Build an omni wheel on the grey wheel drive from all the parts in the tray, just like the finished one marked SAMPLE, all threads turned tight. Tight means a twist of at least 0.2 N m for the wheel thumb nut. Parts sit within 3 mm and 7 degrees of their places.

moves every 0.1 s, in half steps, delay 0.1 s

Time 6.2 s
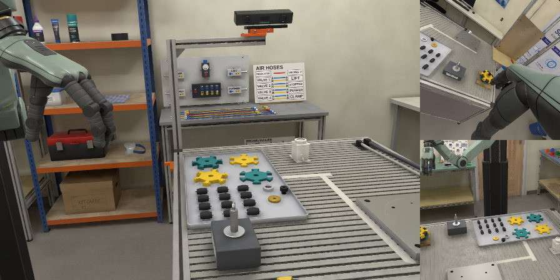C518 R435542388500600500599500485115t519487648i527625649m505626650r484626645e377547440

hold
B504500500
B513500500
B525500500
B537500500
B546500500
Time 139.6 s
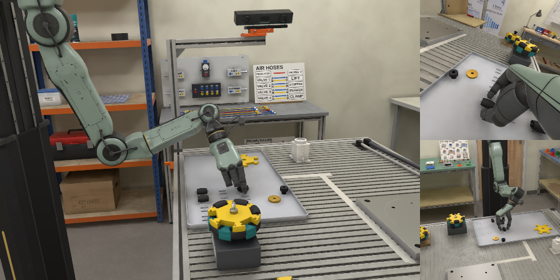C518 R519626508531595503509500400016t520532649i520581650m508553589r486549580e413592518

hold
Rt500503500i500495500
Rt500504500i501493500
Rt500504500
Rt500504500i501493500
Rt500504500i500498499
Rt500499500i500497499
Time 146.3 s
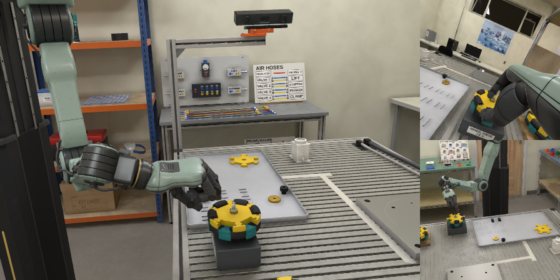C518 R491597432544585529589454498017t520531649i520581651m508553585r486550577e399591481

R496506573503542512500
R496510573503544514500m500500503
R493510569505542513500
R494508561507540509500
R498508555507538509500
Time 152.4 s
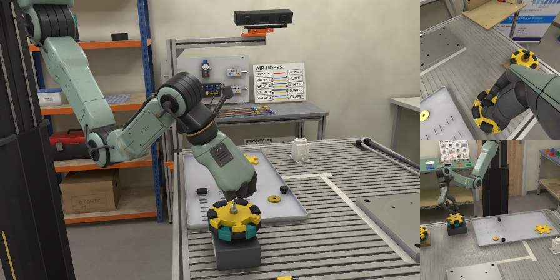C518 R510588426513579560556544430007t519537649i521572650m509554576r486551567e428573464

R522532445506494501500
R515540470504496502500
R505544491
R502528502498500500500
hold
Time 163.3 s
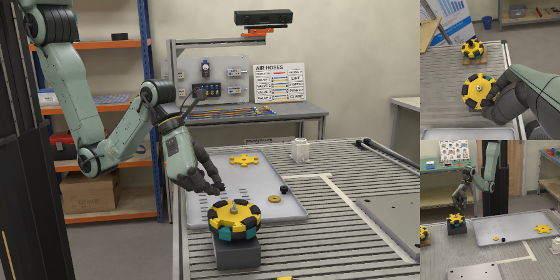C518 R497592435561576521480541411007t519537648i521572650m508554576r486552567e409592493

R516512388511516493500
R512530426505510493500
R505542467502506496500
R501530492
hold
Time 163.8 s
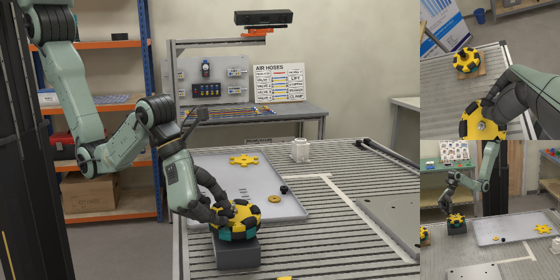C518 R500598413567571522474550417007t519537648i521572650m508554576r486552567e413587481

R500504504
hold
R502502500500502500500
hold
R500502502
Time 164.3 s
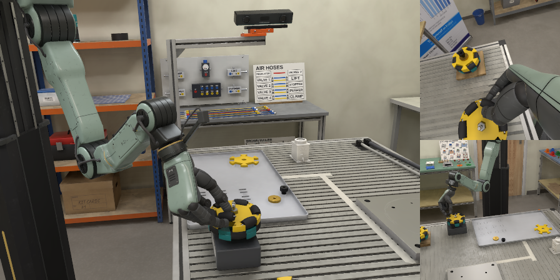C518 R500598414568571520474549417007t519537648i521572650m508554576r486552567e413588481

R500508500502504504500
R498512498502506504500
R496508500
R496508502502500504500
R500506500505500510500
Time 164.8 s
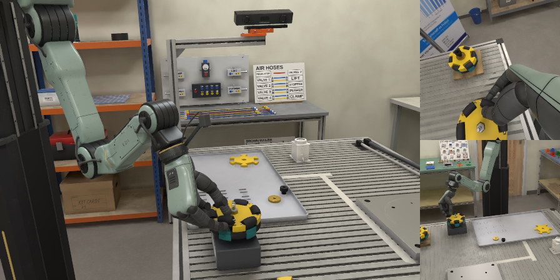C518 R499601414567572520470550418007t519537648i521572650m508554576r486552567e413588482

R506506497508500517500
R508506497508500523500
R506506497508500519500
R502502500503500510500
hold
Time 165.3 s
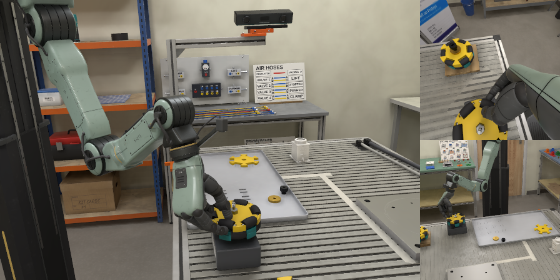C518 R500603413555580525463550422007t519537648i521572650m508554576r486552567e420584477

hold
hold
Rt503511497m500501500
Rt503510498i501492498
R500502500t501504499i500496499m500501500
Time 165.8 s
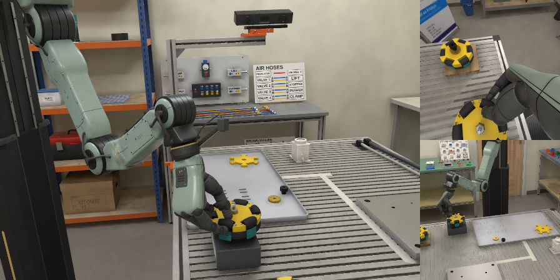C518 R500603414555580524462549422007t519537648i521572650m508554576r486552567e420583477

Rt499500500i500500499m500499500
R500502500t499499500i500500499
Rt500499500i500501500
Rt500499500
Rt500498499i500502500
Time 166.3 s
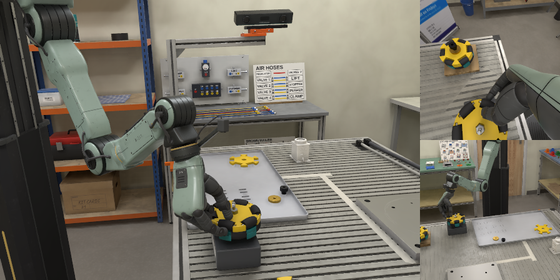C518 R500603414555580524462549422010t519535648i521574650m508553576r486552567e420583477

R498496500t500494500i499506500m500500502r500499502
R498492500t501491500i499510500m500497505r500498506
R496478498500498502500t501489501i499513500m500499508
R492464497498498502500t500489500i499513500m500500505r500499506
R492450521492494505500t500488500i499512500m500501507r500499506
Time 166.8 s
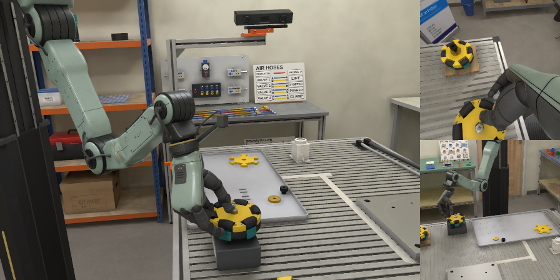C518 R499601413554580525463549421022t520526648i520584650m508551581r486550572e421583476

R498440557483486510500t500488500i500511500m500501506r500499506
R508452590475482515500t500488500i500511500r500499504
R518476613470478517500t500489500i500511500m500500503
R523496620468476519500t500489500i500511500
R525504618468476518500t500489500i500511500
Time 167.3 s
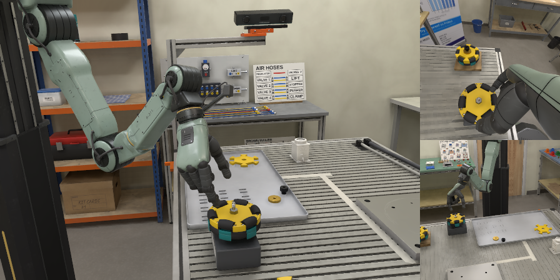C518 R499589430543589515470530410050t519508649i519603650m508553589r487549579e424585486

R524510614467474516500t500489500i500511500
R524512612465474514500t500489500i500510500
R522512612465474512500t500489499i500510499
R522512616465472510500i500507499
R522514616467470510500i500504499
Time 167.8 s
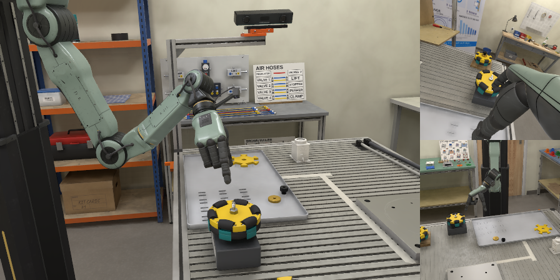C518 R506591464528595489493491401079t519489648i519622649m508552590r487549579e419590506

R523514618469470509500
R521516622473468507500
R523516624478468504500
R521516624484468504500
R523514622490468505500
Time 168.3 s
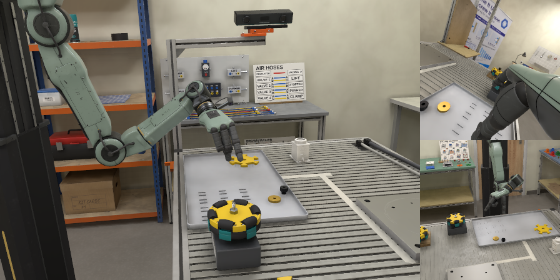C518 R512595497527592471523464409083t519487647i519625648m508552590r487549579e411593519

R523514618497468508500
R525512618501468510500
R525512618505470512500
R525512618510470515500
R527512618514470517500
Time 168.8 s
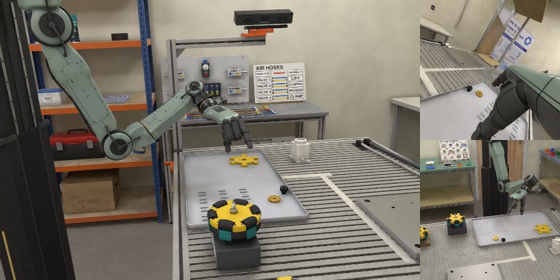C518 R518598530527593476551465421083t519487647i519625648m508552590r487549579e413591528

R526512616514472519500
R526516616514474521500
R526526616514474523500
R528540610514476521500
R523560586512480519500
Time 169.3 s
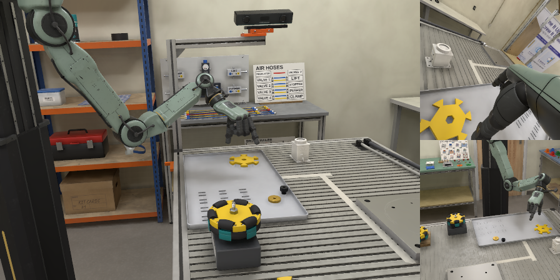C518 R524605563512599492574485435083t519487647i519625648m508552590r487549579e424584539

R514578559510484517500
R507574531507488511500
R505556510507492505500
R502532500
hold
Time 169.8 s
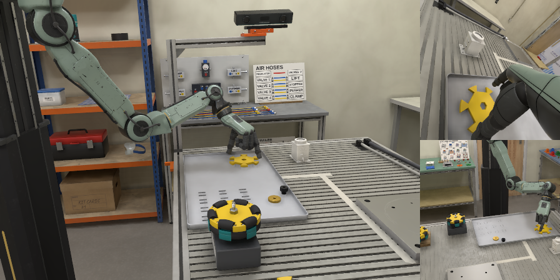C518 R526622575501600498582498443083t519487647i519625648m508552590r487549579e428581543

hold
hold
hold
Rt499494498i503503499
hold
Ri503505499
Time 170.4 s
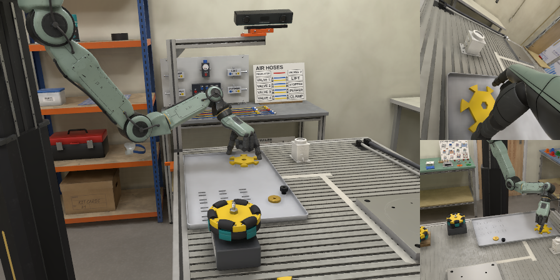C518 R527623575502600499582498443086t519484647i521626648m508552590r487549579e428581542

Ri503506498
Ri503506498
Ri503502499
Ri503502499
Ri503503499
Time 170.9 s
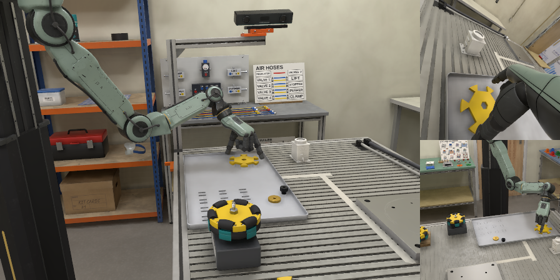C518 R527623575502600499582498443092t518481645i526632646m508552590r487549579e428581542

Ri503505498
Ri502505498
hold
hold
R498512500i500502499
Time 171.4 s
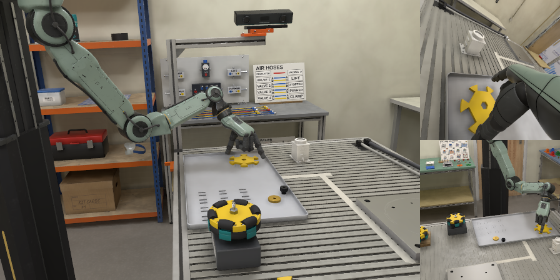C518 R527623575502600499582498443095t518481645i529638644m508552590r487549579e428581542

R496524500i500502499
R498524500
R500516500
R500510500
R500508500
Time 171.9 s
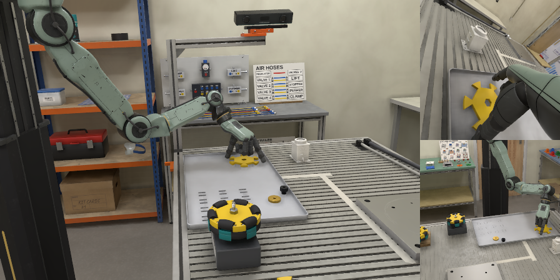C518 R526627575502600499582498443096t518481645i529640643m508552590r487549579e427582542

Rt501499500
hold
R498504500t502501501
R498504500t502502501
Rt501508503i490484506
Rt501511504i490481507
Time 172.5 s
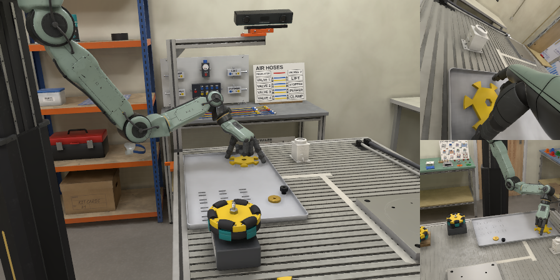C518 R526628575501600499582498443096t518481645i529640643m508552590r487549579e427582542

hold
Rt501509503i499497501
Rt501506502i500499500
Rt501510503i500495502m500500497r500500498
Rt501512504i500492503m500499496r500500496
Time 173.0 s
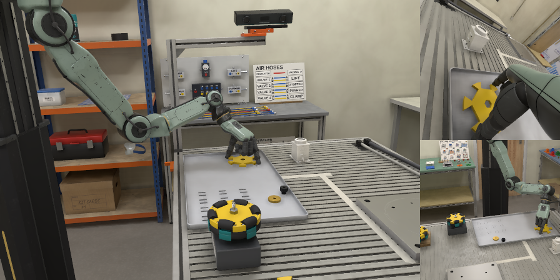C518 R526627576501600499582499443086t518483646i519625648m508552590r487549579e427582542

hold
Rt501514504i500490503m500500496r500500497
Rm500500496r500500497
R500506498i501492502m500500496r500500497
R500504498m500500496r500501497
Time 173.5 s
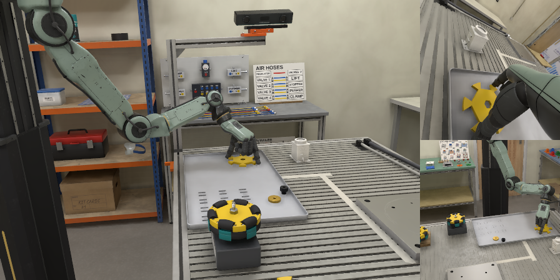C518 R526627575502600499582498443084t518484646i519622649m508552584r487549575e427582542

R500500498i500492502m500500496r500501497
R502496500
R502488500t500513504m500501497r500501497
R500468500
R500448496
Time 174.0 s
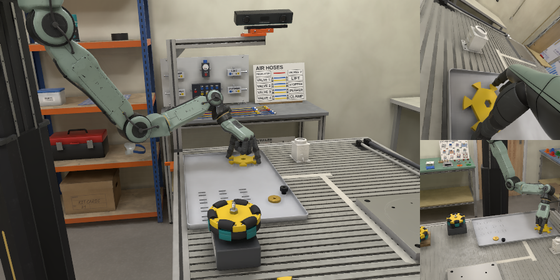C518 R526626575502600499582498443083t519486647i520624649m508552578r487550570e427582542

R498424480t499511503m500502498r500502498
R493408456498498500500
R490416423500496500500
R487436393500496502500
R485458377500496502500
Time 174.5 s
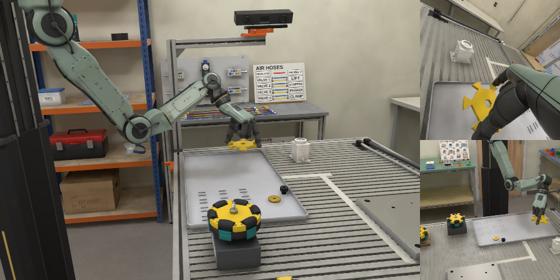C518 R525606566503600499583497444084t518486647i520624649m508554575r486552567e427582539

R482472371498496502500
R482482371498496502500
R482484371500494502500
R482484369500494500500
R484484371498496500500
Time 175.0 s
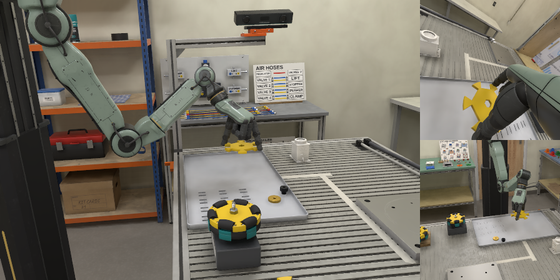C518 R520598531501600500586499449084t518487647i520624649m508554575r486552567e422588523

R484486371498496502500
R482486371498494502500
R482484371500494500500
R482484371500496500500
R482484371498496500500
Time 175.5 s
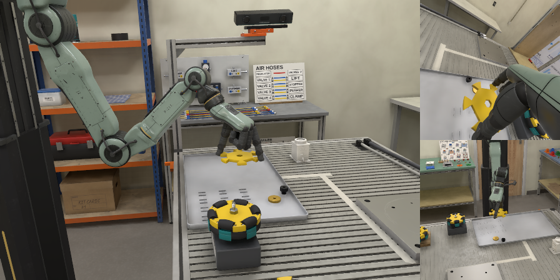C518 R516594495501600500589499454084t518487647i520624649m508554575r486552567e419590509

R485484373498496500500t500510503i501489503
R485484373498496500500
R485484373498496500500
R482486371500496500500
R482488371500496500500
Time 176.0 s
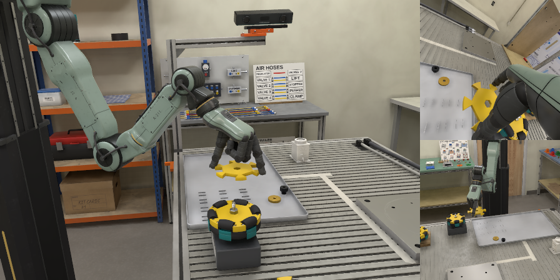C518 R512590463501600500591499458084t518486647i520624649m508554575r486552567e421588494

R483494377
R484502389498498500500
R490516425
R496524460
R497518486498500500500
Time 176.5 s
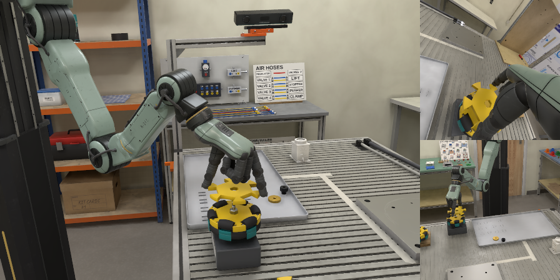C518 R507590428500600500592500461084t518486647i520624649m508554575r486552567e423583479

hold
R500502502
hold
R500502502
R500510502
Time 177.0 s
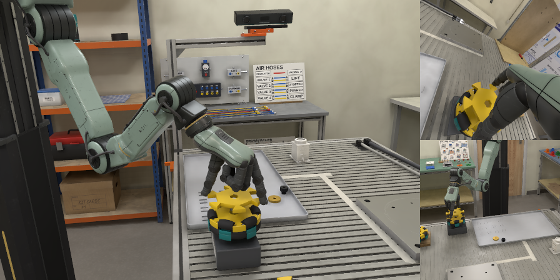C518 R507592426500600500592500461084t518486647i520624649m508554575r486552567e422583479

R498520502500498498500t501510503i499489503
R498526502
R500526500
R500522500
R500518500
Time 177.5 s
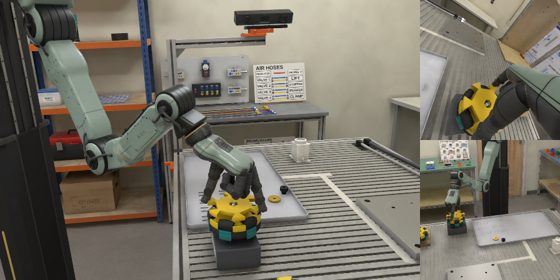C518 R507598426501600500592499462084t519486647i520623649m508554575r486552567e420585480

R500510500
R498510500
R500508500
hold
hold
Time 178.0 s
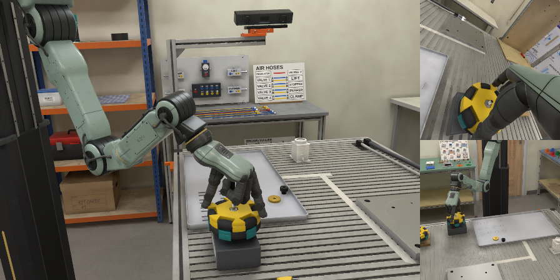C518 R507601426501600500592499462085t519485647i519623649m508554575r486552567e418586481

hold
Rt499498499i500502499
Rt499496499i501502500
Rt499496498i502502499
Rt501501501i502504499
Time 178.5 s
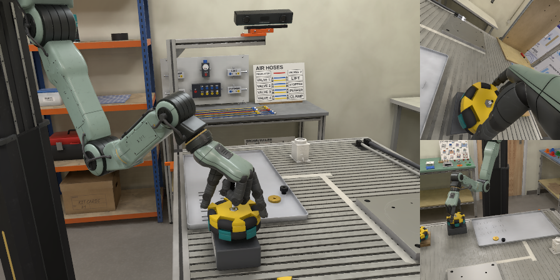C518 R507601426501600500592499462087t518483646i520625648m508554575r486552567e418586481

Rt500501500i501502499
Rt500502501i500502499
Rt500499500i499503499
Rt500501500i499504498
Ri499504498
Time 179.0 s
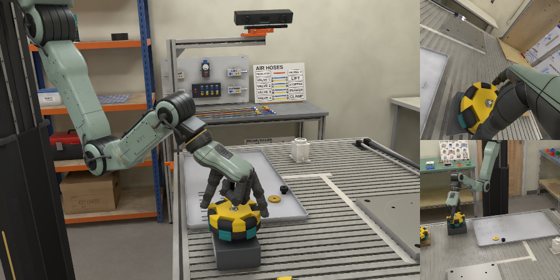C518 R507601426501600500592499462090t518483646i521629647m508554575r486552567e418586481

Rt499500500i502504499
Rt499499500i502504499
Rt501499500i502504499
R500498500t501498500i503504499
R500488500i502502499
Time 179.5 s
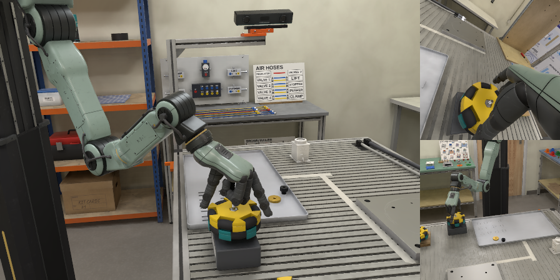C518 R507601426501600500592499462094t518482646i522635645m508554575r486552567e418586481

R500476500t500499499i503502499
R500470500t500501501i503503499
R500470502i503501500
R500482502i503501500
Rt499499500i502501500
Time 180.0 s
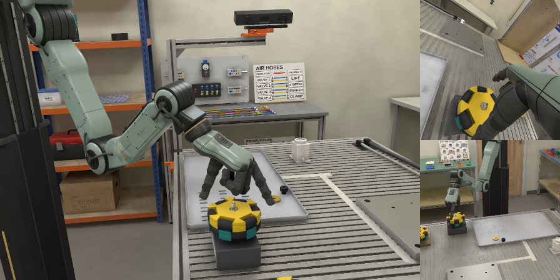C518 R507594427501600499592499462095t519482646i527638643m508554575r486552567e420584480

Rt499498499
Ri500502499
Rt500500501i500502499
Rt501501501i499500500m500499501
Rt501503501i496494503m500499504r500499502
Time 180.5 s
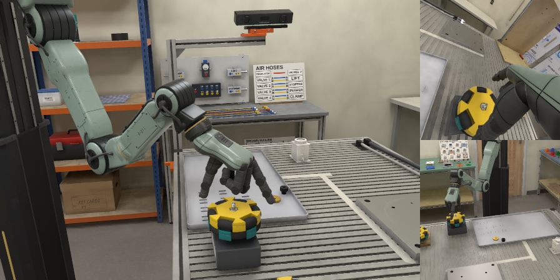C518 R507594427501600500592499462095t518483646i529640643m508554575r486552567e421584479

Rt501503501i493488504m500499507r500498506
Rt501504502i493488505m500501509r500497510
Ri495492503m500500507r500499508
Rm500500506r500499506
Rm500499505r500499504
